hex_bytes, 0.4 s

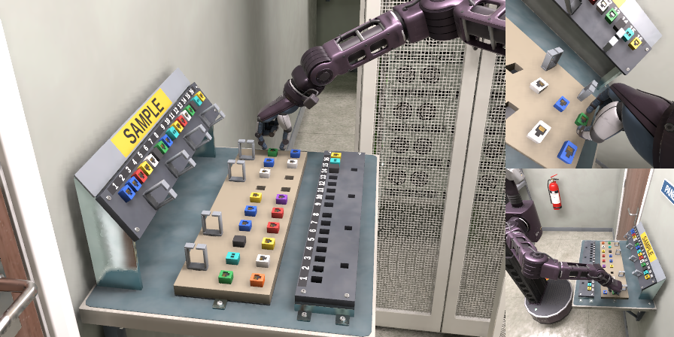R 19 554 1134, 0 100 0, -98 0 20, 16, tips 13 20 104, 13 59 105, 5 37 63, -9 33 56, -18 33 50. Base. Camera 597, -2 47 88, 100 5 0

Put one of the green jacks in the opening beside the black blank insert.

800802879800800800CE4800800800800800800800800800800800800800800800800800800
